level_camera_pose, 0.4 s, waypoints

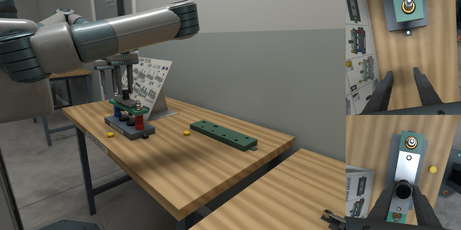R -213 222 958, 0 100 0, -75 0 -67, 40. L -342 266 1163, 0 100 0, -77 0 -63, 45. Base. Camera 399, 0 33 94, 100 0 0
R447556490500600500425500433040 L415567541500600500423500437045 B500500500

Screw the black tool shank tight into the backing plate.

R447555490500600500513500401040
